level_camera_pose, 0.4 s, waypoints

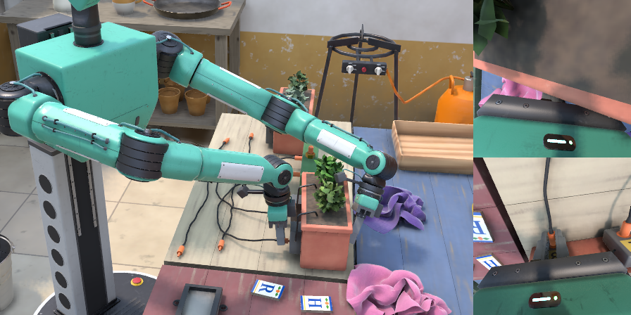R 126 1018 1351, 12 99 -1, 9 0 100, 13. L 313 1009 1339, -35 83 -44, 8 49 87, 0. Base. Camera 1066, 0 50 87, 100 -1 0
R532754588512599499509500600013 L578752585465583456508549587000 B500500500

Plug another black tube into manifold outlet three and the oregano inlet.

R536754587517599499509499600000 L574753585462582457508549587000
